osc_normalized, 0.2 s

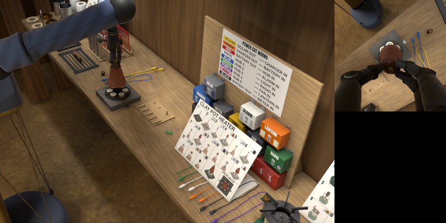R 729 -30 251, 1 0 -100, 64 77 0, 28, tips 0 -28 176, 15 23 178, -15 23 178. Base. Camera -126 -1748 1439, 45 63 -63, 82 -57 1

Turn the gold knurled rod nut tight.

[0.003, -0.005, -0.001, -0.009, 0.007, 0.572, 0.62, 0.000, 0.007, 0.000, 0.000, 0.013, -0.003, 0.000, 0.009, 0.000, 0.000, 0.000, 0.000]
